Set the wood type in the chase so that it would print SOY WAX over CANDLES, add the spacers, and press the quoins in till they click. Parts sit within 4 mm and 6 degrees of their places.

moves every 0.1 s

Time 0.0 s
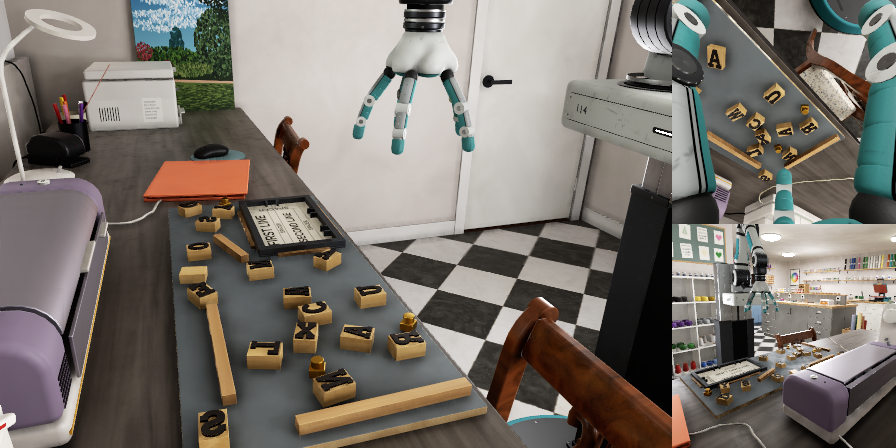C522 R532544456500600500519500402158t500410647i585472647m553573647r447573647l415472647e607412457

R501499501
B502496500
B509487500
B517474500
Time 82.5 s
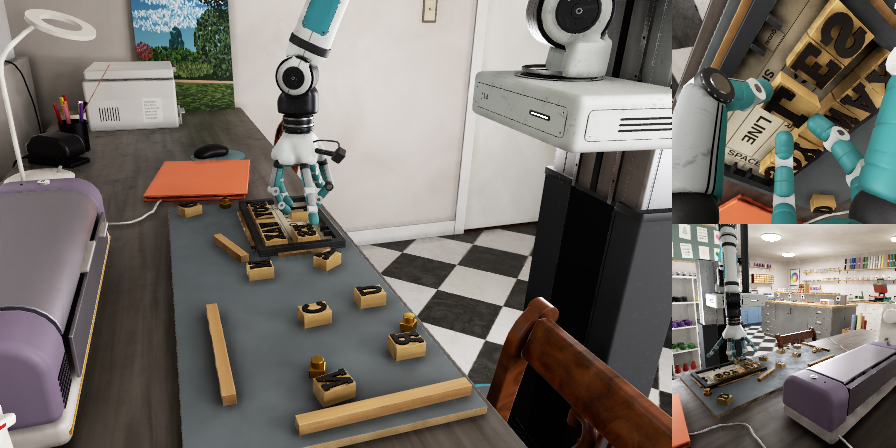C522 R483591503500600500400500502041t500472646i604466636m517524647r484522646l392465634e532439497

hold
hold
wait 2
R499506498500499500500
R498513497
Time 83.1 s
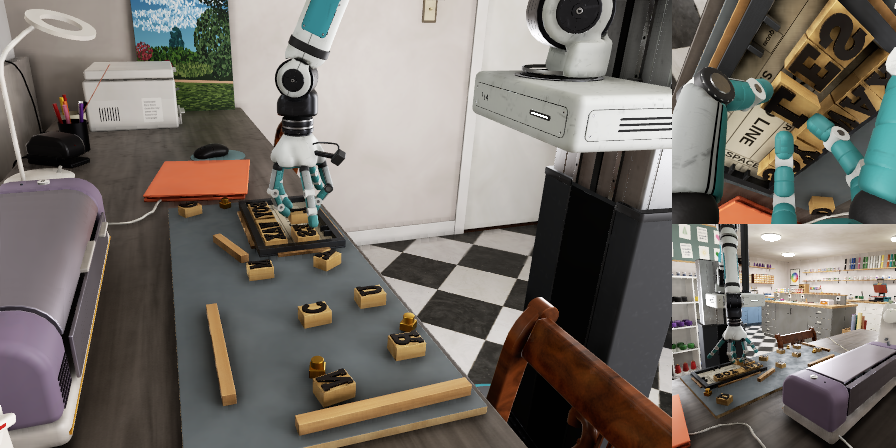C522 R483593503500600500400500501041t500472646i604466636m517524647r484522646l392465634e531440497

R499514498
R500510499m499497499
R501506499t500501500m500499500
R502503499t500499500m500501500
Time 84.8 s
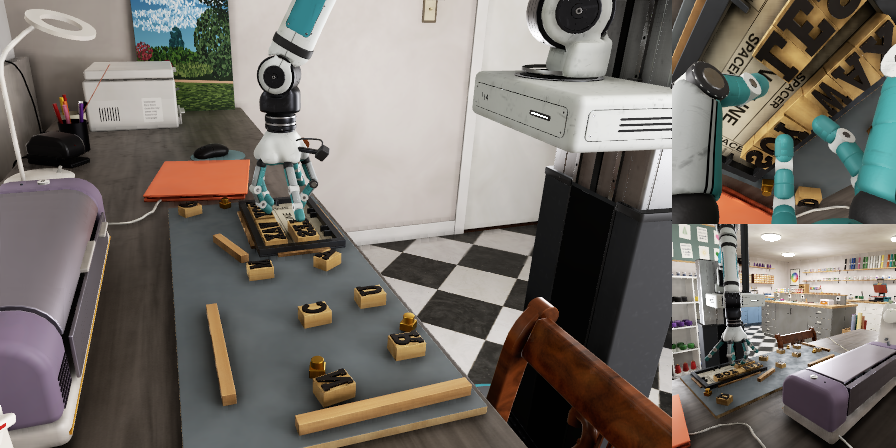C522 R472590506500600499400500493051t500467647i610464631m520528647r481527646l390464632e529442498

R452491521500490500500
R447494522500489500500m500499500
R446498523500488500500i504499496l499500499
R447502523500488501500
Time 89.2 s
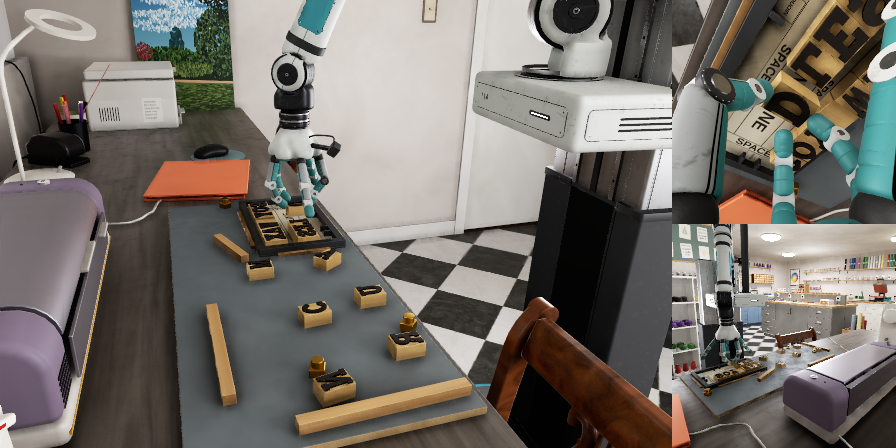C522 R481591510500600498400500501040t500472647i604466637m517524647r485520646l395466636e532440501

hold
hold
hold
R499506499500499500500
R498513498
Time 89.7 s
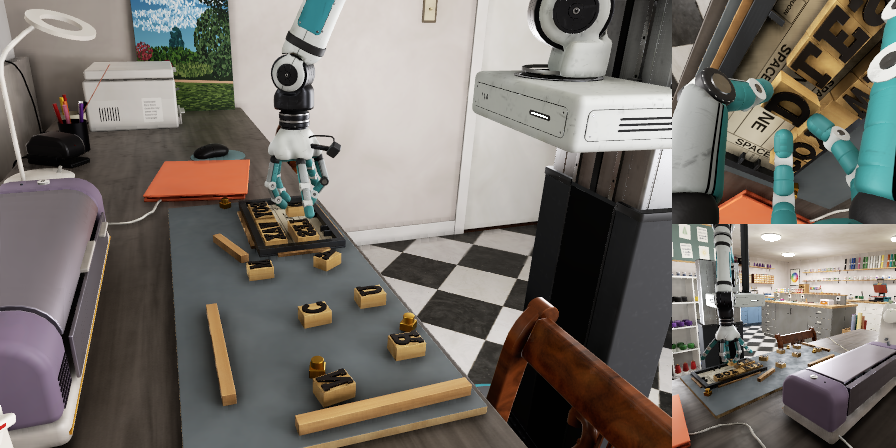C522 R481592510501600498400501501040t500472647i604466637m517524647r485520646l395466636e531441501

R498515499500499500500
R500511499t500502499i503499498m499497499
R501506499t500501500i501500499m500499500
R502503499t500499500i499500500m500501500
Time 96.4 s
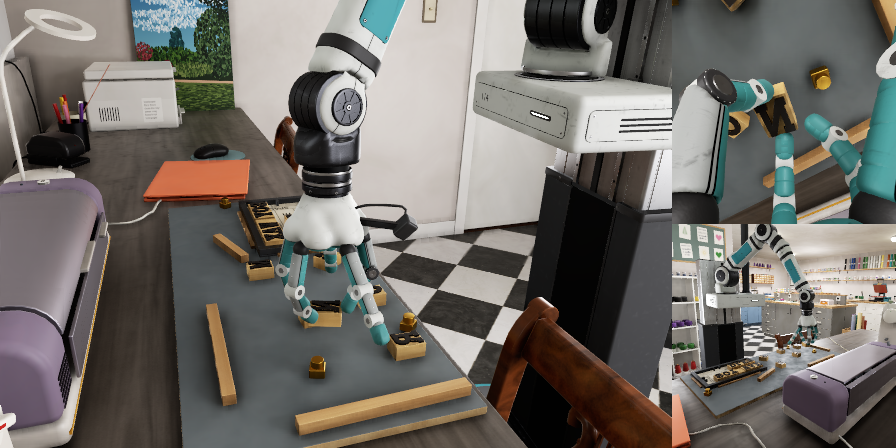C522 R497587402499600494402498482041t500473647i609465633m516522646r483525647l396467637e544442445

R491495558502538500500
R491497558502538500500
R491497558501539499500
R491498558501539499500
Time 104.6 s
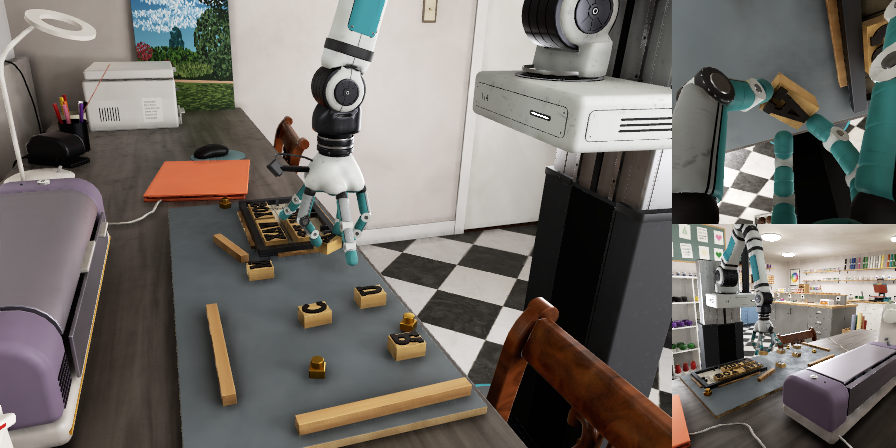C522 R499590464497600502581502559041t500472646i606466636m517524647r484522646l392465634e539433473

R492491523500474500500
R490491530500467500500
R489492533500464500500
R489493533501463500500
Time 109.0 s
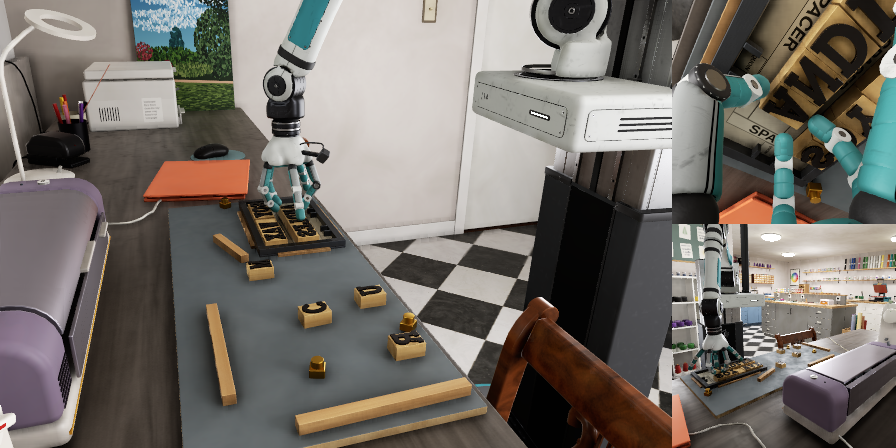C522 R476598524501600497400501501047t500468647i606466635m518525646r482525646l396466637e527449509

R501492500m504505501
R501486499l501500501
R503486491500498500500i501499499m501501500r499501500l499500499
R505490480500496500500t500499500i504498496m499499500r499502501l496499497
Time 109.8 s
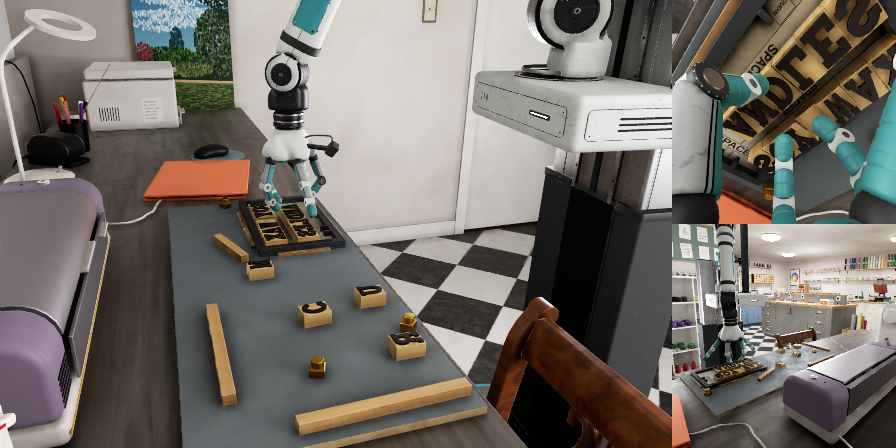C522 R479590504501600498401500487051t500467647i611464630m520528647r481526647l392464633e531440498

R513494440500489500500l496499496
R512496441500489500500
R511498441500489500500
R511500441500489500500l499500499
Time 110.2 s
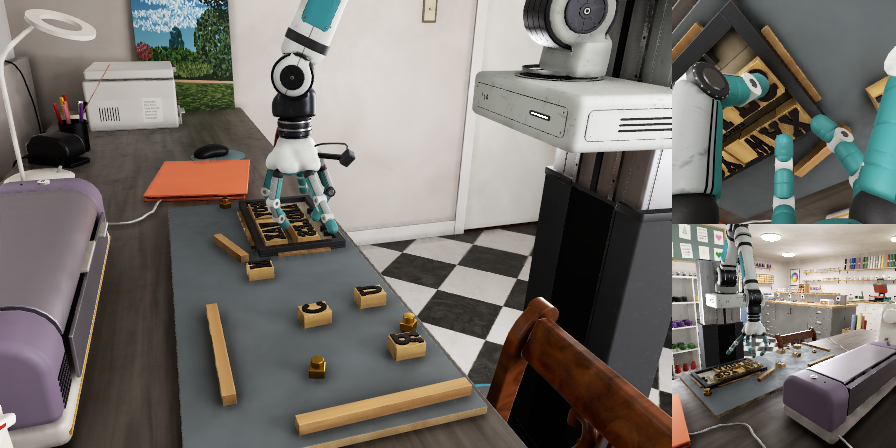C522 R484588478501600499404501471050t500467647i613463629m519527647r481526647l388463630e533437483

R512501441500489501500
R512502442499489501500
R512503442499489500500
R511505442499489500500
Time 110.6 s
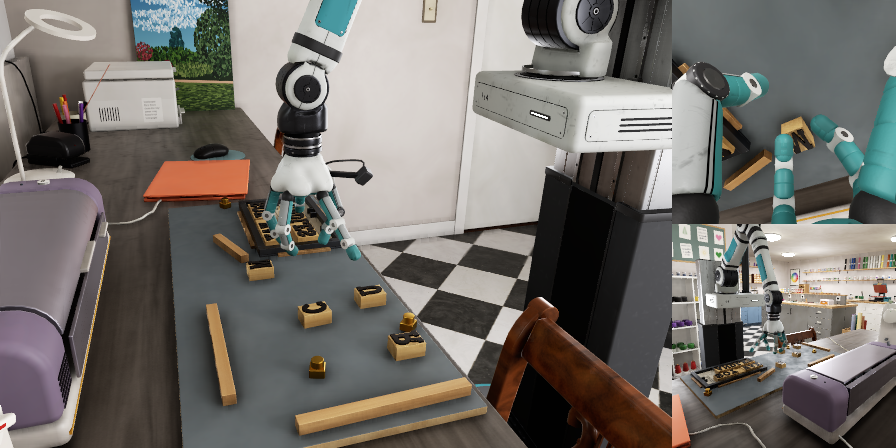C522 R489590452501600500410500456050t500467647i613463629m519527647r481526647l387463629e536438468

R511506441500488500500
R512506443500489500500
R510505448499490501500
R509504456499491500500
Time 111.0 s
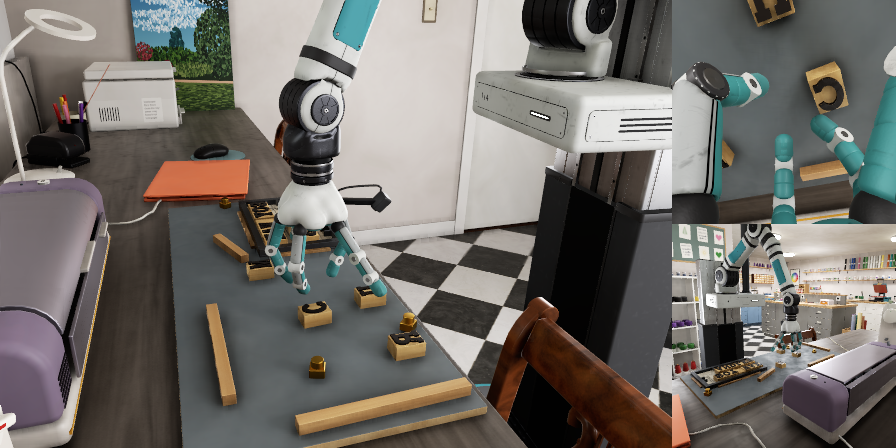C522 R493592427500600500419500441050t500467647i613463629m519527647r481526647l387463629e538442453

R507503468499494500500
R505502480499496500500
R502500491r499501500
hold
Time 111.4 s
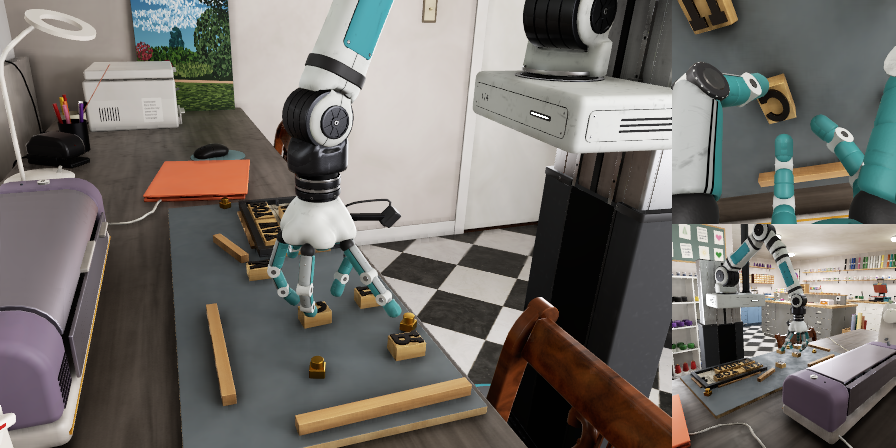C522 R495594416500600500423500436050t500467647i613463629m519527647r481526647l387463629e539444448

hold
hold
hold
hold
R500499502
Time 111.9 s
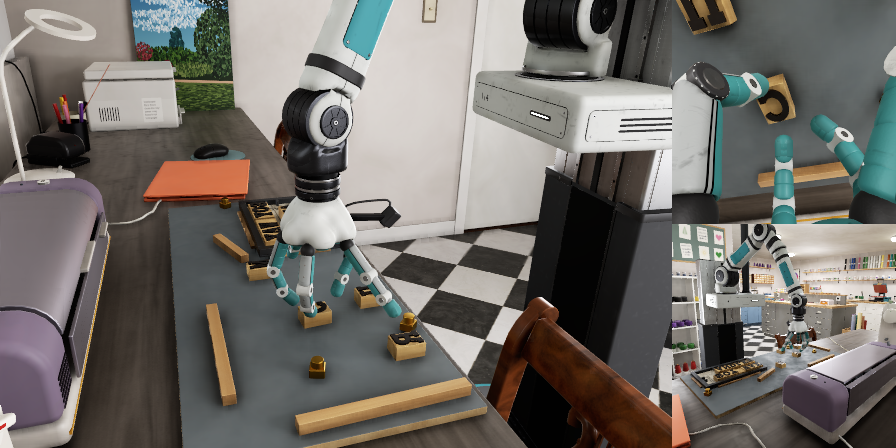C522 R495594416500600500423500436051t500467647i613463629m519527647r480527647l387463629e539444448

hold
hold
hold
R501505501
R501511501t500502500m498497500r501499500
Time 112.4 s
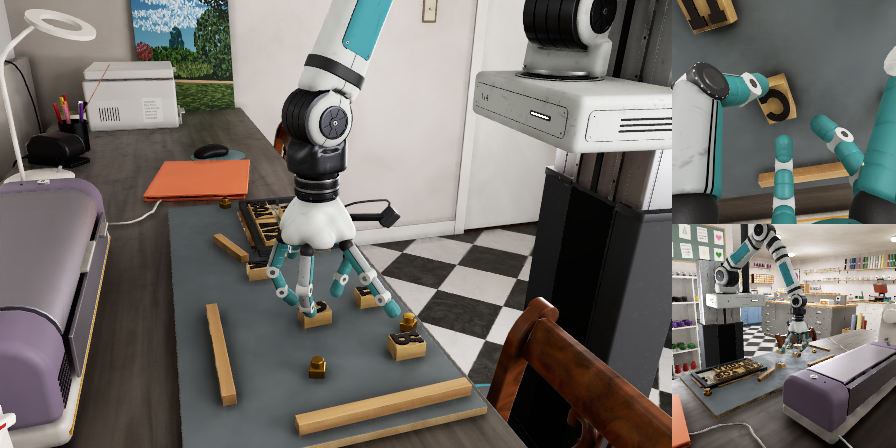C522 R495595417500600500423500436051t500467647i613463629m519527647r480527647l387463629e539445448

R500511500t500506500m497495500r503496500
R500507500
R501504501r503496500
Rt500503499m498497499r501498499l501500501
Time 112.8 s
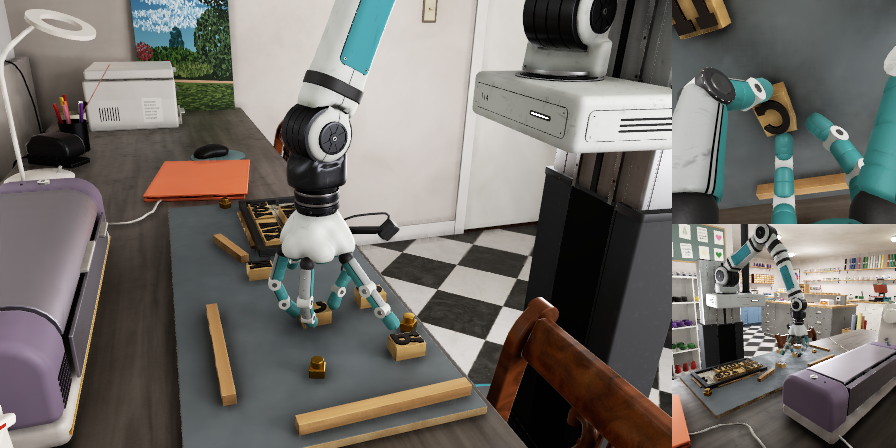C522 R495599417500600500423500436042t500472647i613463629m517523647r482525647l387463629e537448446

Ri498501502r501498499l503501503
Rt500504499i497501503m498497499r502497499
R501498501t500503499i496501503l504501504
R501493501l505502504
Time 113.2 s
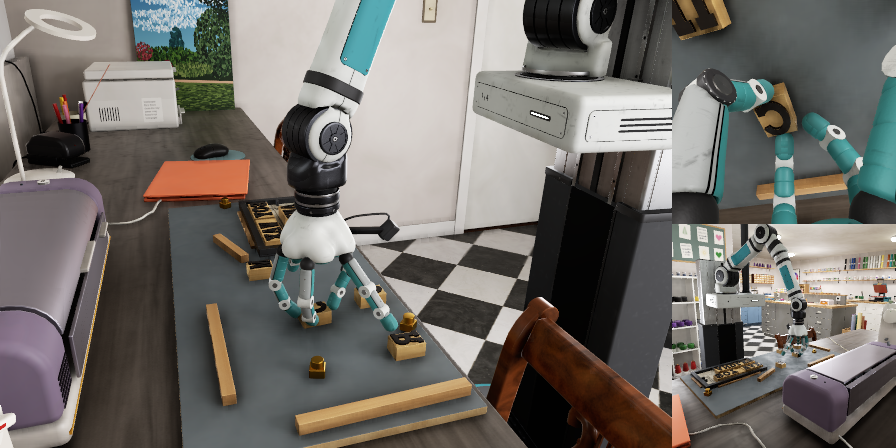C522 R495598417500600500423500436039t500473647i609464632m514520646r483525647l390464632e537448446

R501487501i498501502
R500481501t500502499i497501503r501497499l502501501
R500479503500501500500t500501499i497501502l501500500
R499483511500507500500i500500499m500501500l499499499
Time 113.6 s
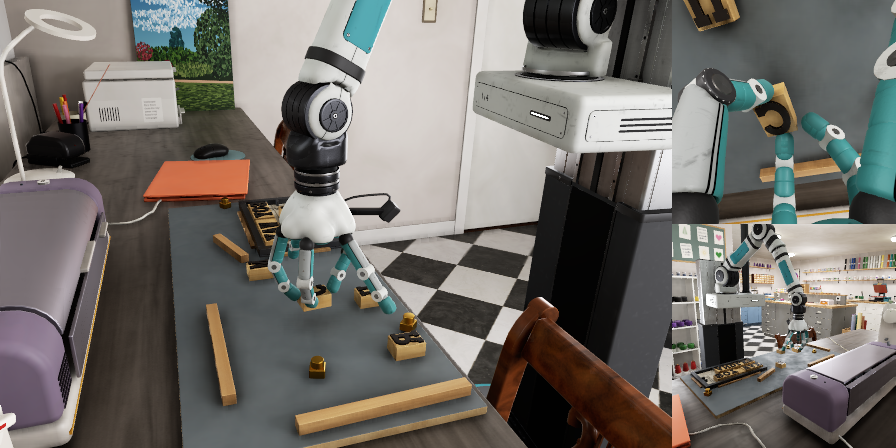C522 R495591417500600500422500437039t500472647i606466635m514519646r483525647l394466635e540443449

R497489521500516500500i502499498l498499499
R494492533500526500500l499500499
R492491544500535500500t500503500m500499500r501496499l500500501
R491491553501541500500i503499497l502501502
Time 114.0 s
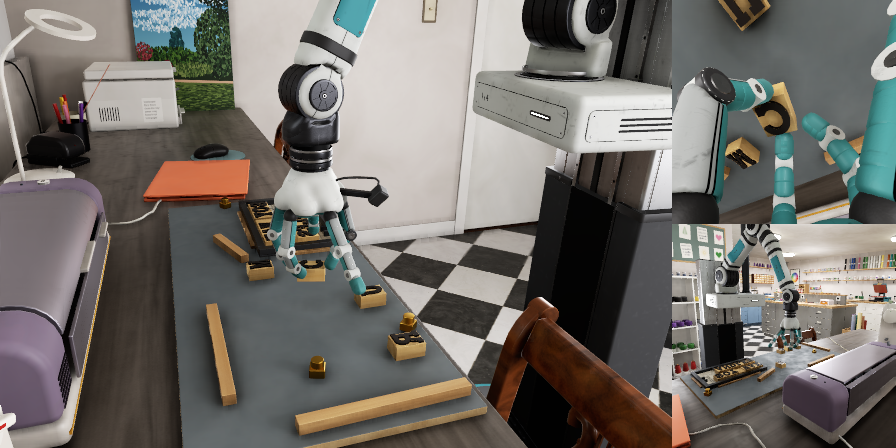C522 R492587433500600500403500476039t500472647i607465635m514520646r482524647l392465634e540438457

R490492557501544500500i502500498
R490494558500546500500t500502499r502497499l499500499
R490496558500546500500i503499497m500501500r502498499
R490497558501546500500t500501499
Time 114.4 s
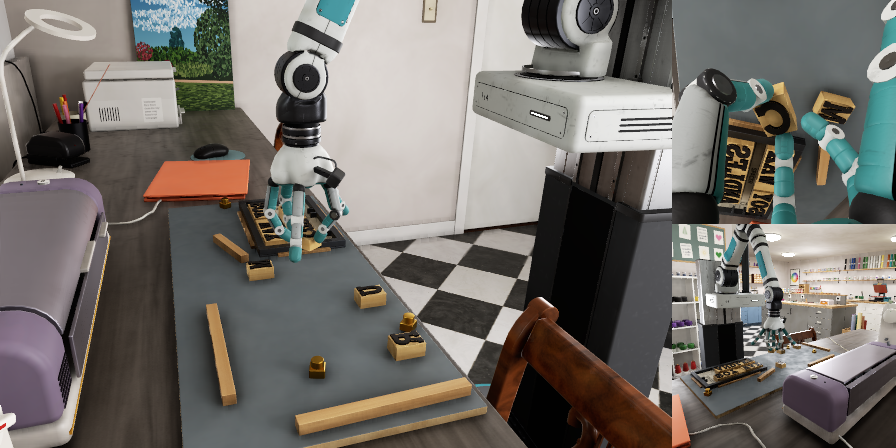C522 R487585458500600500410500543039t500472647i604466637m514519646r483525647l395466636e538435470

R490498558501546500500i505498495r501498499l495498496
R490500558501545499500i506498495m501501500
R490501558501545499500l496498496
R490502558501546500500t500502499r501497499
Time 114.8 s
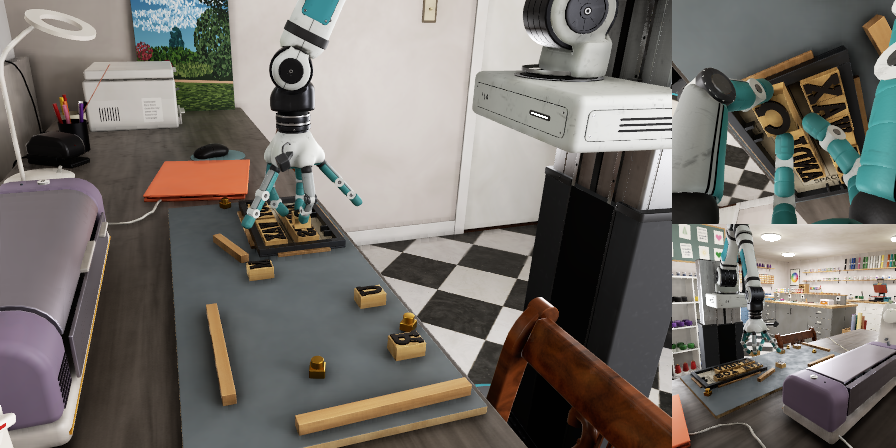C522 R482586483502600500458501591040t500472647i609465633m515520646r483525647l391464632e535436484

R490503558501546500500t500503499i502499498m499499500r501496499l500500499
R490504558500546500500l503501502
R490505557500546500500i499500501l504502503
R490505557501545500500i498501501
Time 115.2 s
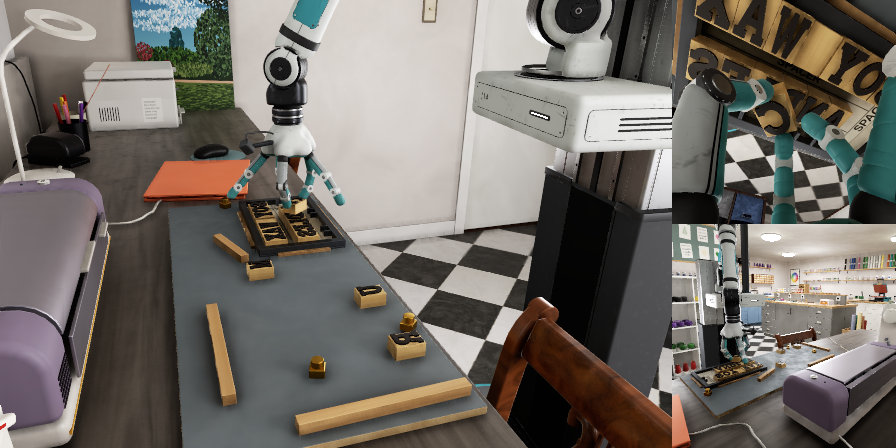C522 R478588507501600498526501596039t500473647i609464632m514520646r482524647l393465634e532439498

R490506556501544500500l502501502
R491505552500541500500t500502500r502497499
R492504544500536500500t500501500i499500501m501500500
R495503532501526500500m501501500r501498499l499500499
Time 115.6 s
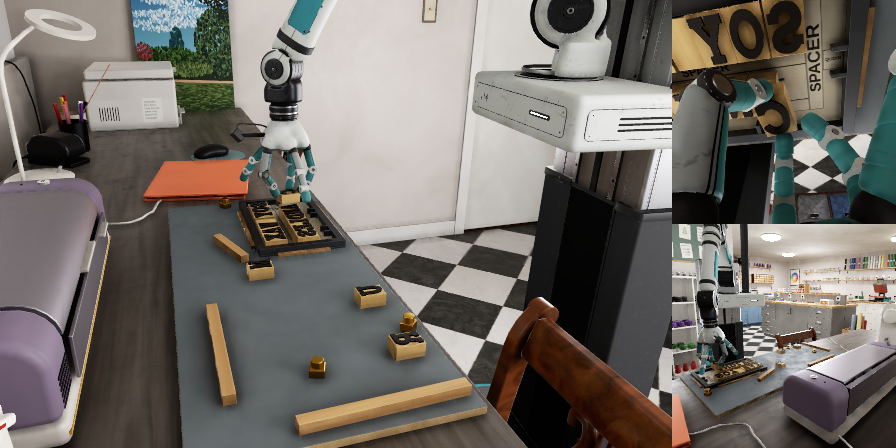C522 R474590528501600497575501566039t500472647i607465634m514519646r483524647l394466635e530444510

R497502520501516500500i501500500l498499499
R499500510501508500500i501500499l497499498
Ri502500498
Ri502499498l498499498
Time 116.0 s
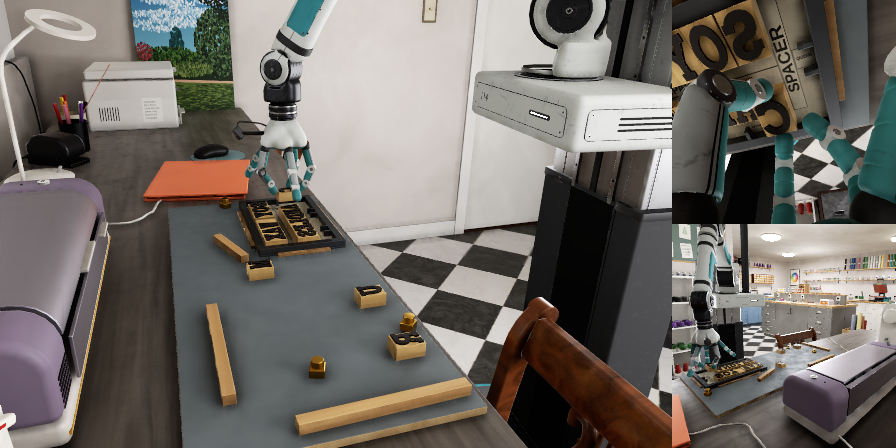C522 R473591532501600498582500558040t500472647i608465633m515520646r482525647l392465634e530446513

Rl497499497
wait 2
R501499499
R501499498
hold
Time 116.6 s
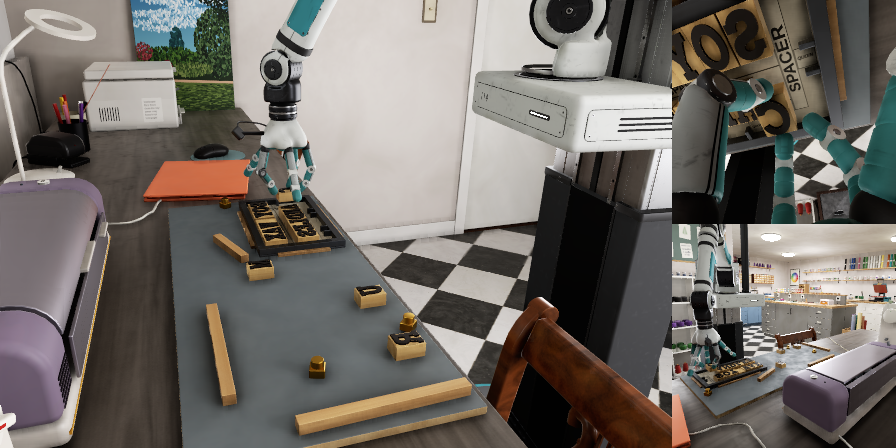C522 R473591532501600498581500558040t500472647i610464632m515520646r482525647l392465634e530446512

hold
hold
R500507499
R499514499
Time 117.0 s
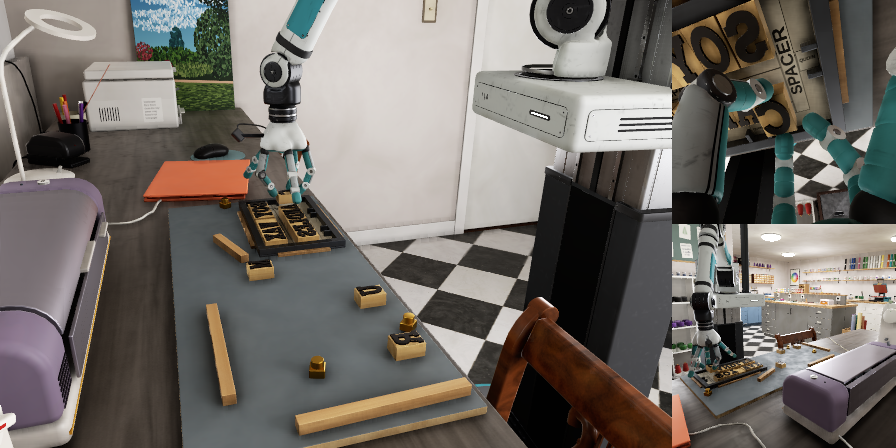C522 R473593532501600498581500558040t500472647i610464632m515520646r482525647l392465634e529447512

R499515499
R500511499t500501499r500499499l497499498
R502507498t500501500r500499500l499500499
R502503498t500499500r500501500l501500500
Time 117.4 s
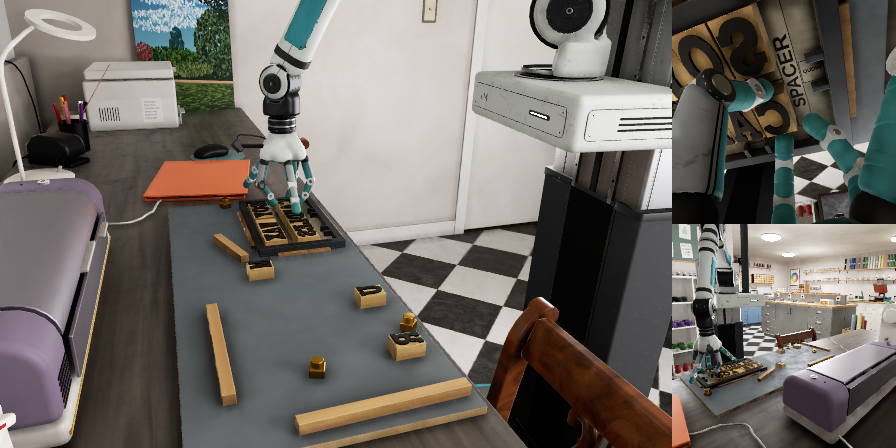C522 R473598531501600498581500558040t500472647i610464632m515520646r482525647l391465633e527451513

Rm501501500l501500501
Rt500498500r499501500l503501502
Rm501502500r499501500l502501502
Rt500497500m502503500r498503500l501500501
Rt500496500i501500499m503505501r498502500l497499498
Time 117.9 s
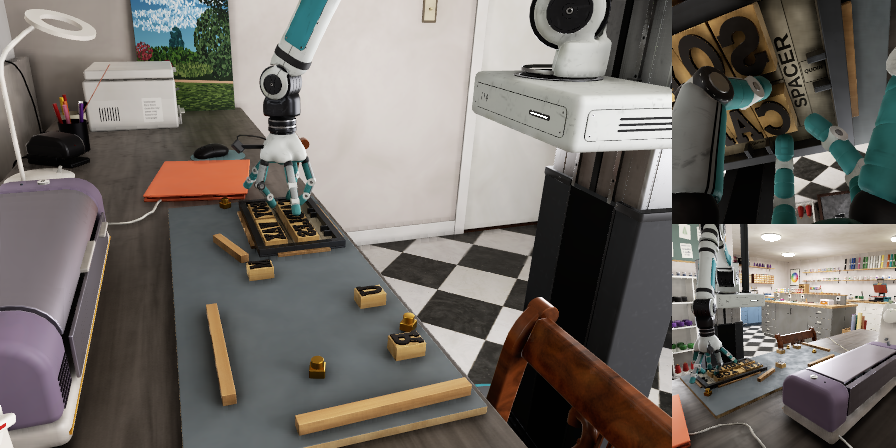C522 R473598531501600498581500558045t500469647i610464632m516522646r481527647l393465634e526451513

Ri502499498r499501500l495498496
R501498500t500504499i503499497m499499500r501497499l495498495
R500491500t500506500m497496500r504494500l496499496
R500485498500499501500r506492500
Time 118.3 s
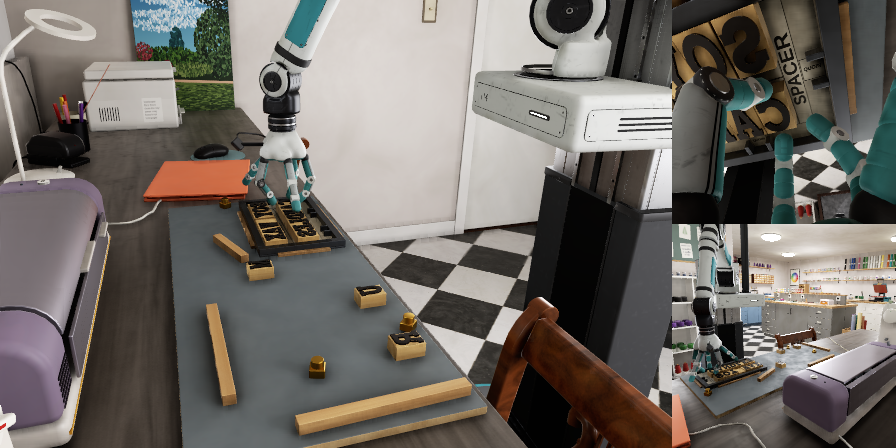C522 R473595531501600498581501558041t500472647i613463629m516523647r482525647l388463630e527450513

R500486491500493501500t500505500m497496500r506491500
R499491480500486500500t500506500m497496500r503495500
R496491467500477500500t500501499m500499499r501499499
R495491456500470500500t500503499i497501503m498498499r502498499l502501502
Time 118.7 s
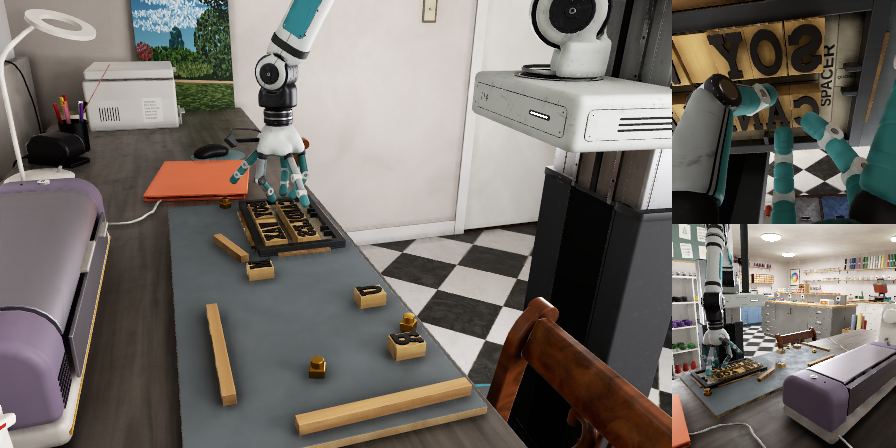C522 R471591520500600498563501577031t500477646i613463629m514519646r486519647l387463629e528446508

R495491448500464500500t500502500i500500501m499499500r501498500l499500500
R494492444500461500500t500502500m499499500r501499500l500500501
R494494443500460500500i497501502r501499500l503501503
R493495443500460500500t500502499i497501503m499498499r501498499l503501503
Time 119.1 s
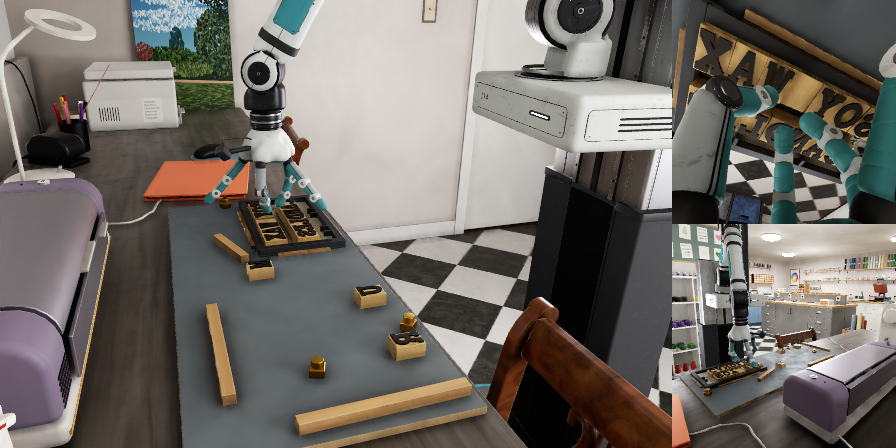C522 R468589496501600500510500600027t500479646i610464632m513518646r487517646l389464631e528443494

R493497443500460501500t500499500i501500499m501500500r500501500l499499499
R493498443499460501500t500502499i503499497m500499499r501499499l499500499
R493499443499460500500i502500498m500499500l501500500
R493501443500460500500i500500499l502501502
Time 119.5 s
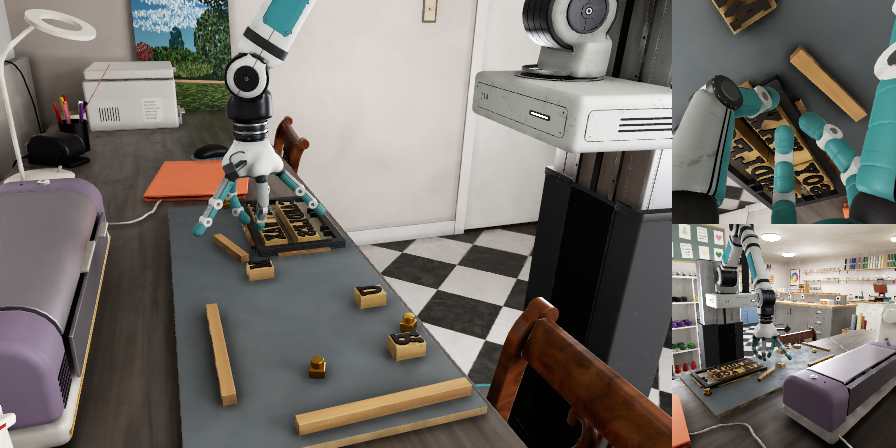C522 R465588471501600501451500587025t500480645i608465633m513517646r488517646l390464631e527445481

R494503443500460501500i500500499l504501503
R494503444499460501500i501500499l505501504
R494503444499460500500l503501503
R493504444499460500500l503501502
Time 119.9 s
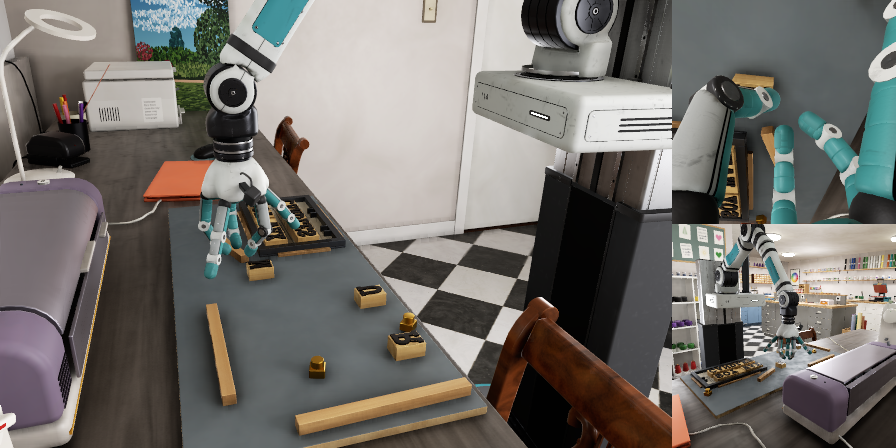C522 R462590446500600501410500544024t500481645i605466636m513517646r488516645l393465634e526449467

R493505444499459500500
R493505445499460500500l501500500
R494504450499464500500l501500500
R495504457499469501500
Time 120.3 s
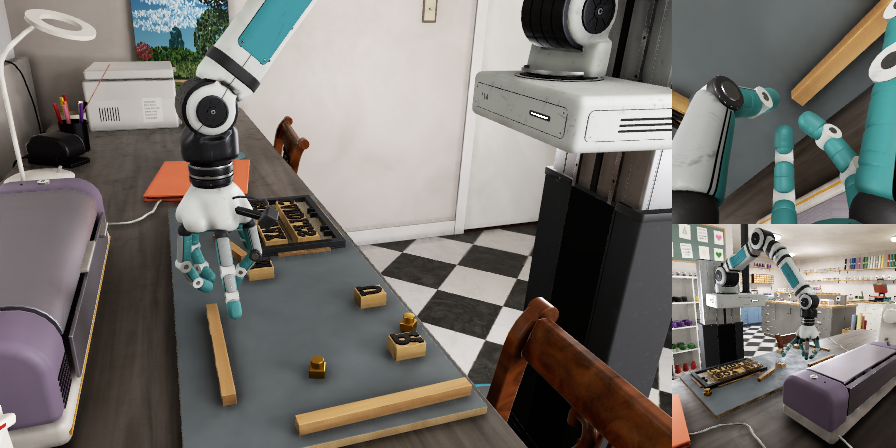C522 R458593423500600501401500488024t500481645i605466636m513517646r488516645l395466635e525458455

R497503469499477501500l500500501
R498501480499486500500
R499499491499493500500
Rl499500499
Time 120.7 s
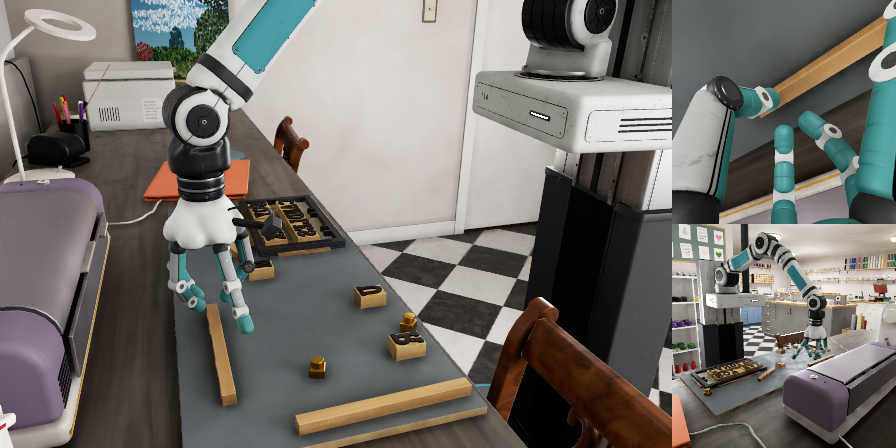C522 R457593415500600500405500469024t500481645i605466636m513517646r488516645l395466636e525462450

Rl497499498
hold
hold
hold
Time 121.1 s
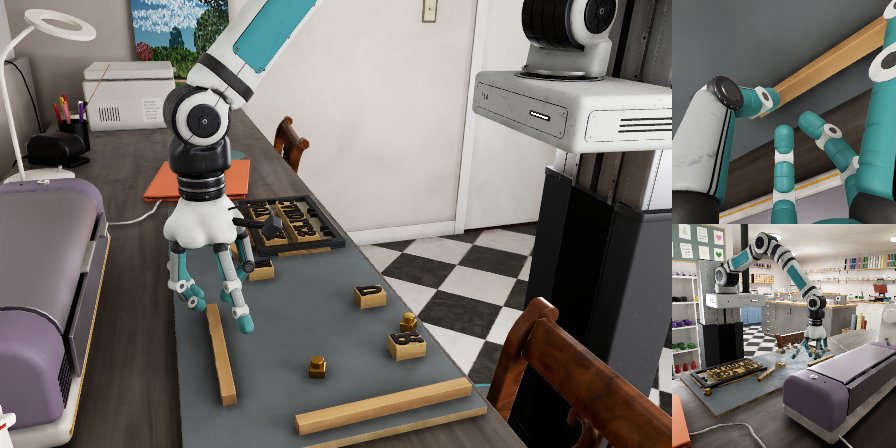C522 R457593415500600500405500469024t500481645i605466636m513517646r488516645l392465634e525462451

R500499502l501500500
R500499503l501501501
Rl502501502
Rl502501502
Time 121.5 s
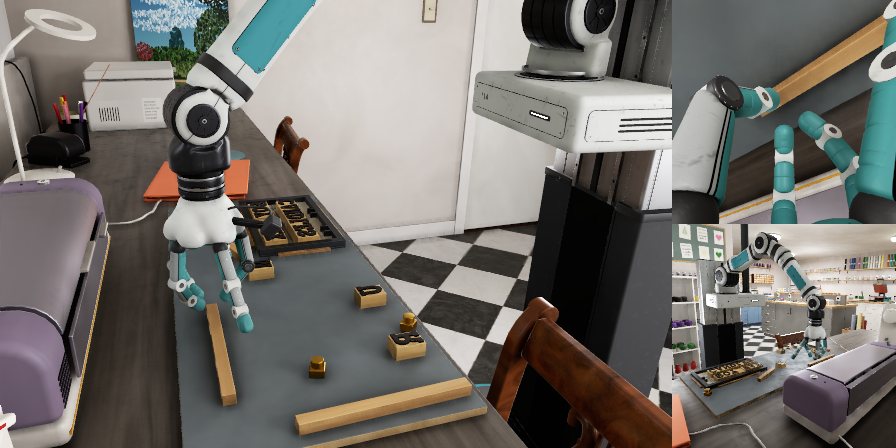C522 R457593416500600500405500470024t500481645i605466636m513517646r488516645l393465634e525462451

Rl502500501
Rl499499499
R501505501t500503499i502499498m498498499r502497499l500500499
R501515500t500505498i499500500m497497498r503496498l505502503
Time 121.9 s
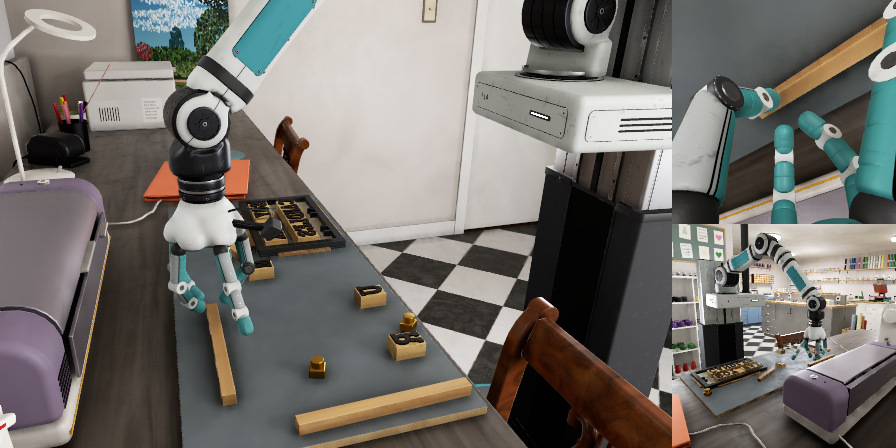C522 R457595416500600500405499470022t500482645i605466636m512516645r489515645l394465635e525463451

R501519500i497500502m497497498l506502505
R502514500t500496502i505498496m501502502r498503502l492498494
R501506501t500497503i511496490m501501502r499501502l490497492
R501502501t500495502m499498502r500500502l491497492
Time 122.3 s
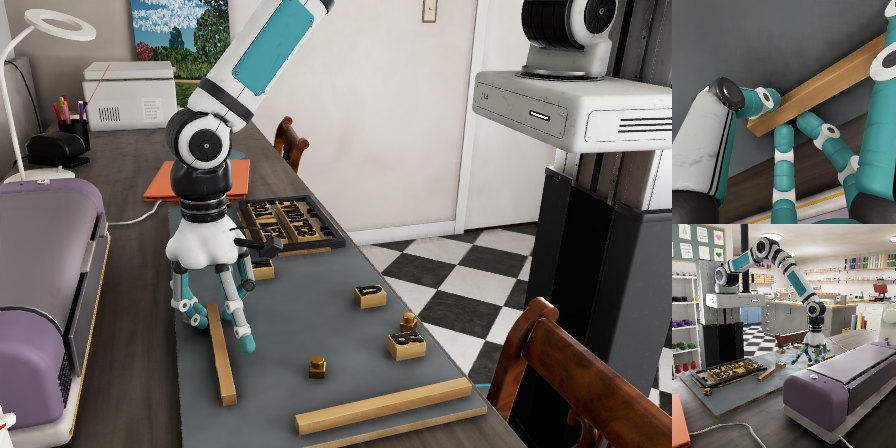C522 R457601415500600500405500470022t500481646i607465635m512516646r489515646l390464632e523467450

Rt500498501r502497501
R500500501m497496500
Rm497496500r503496500
R501499501t500502499m499498499r501498499
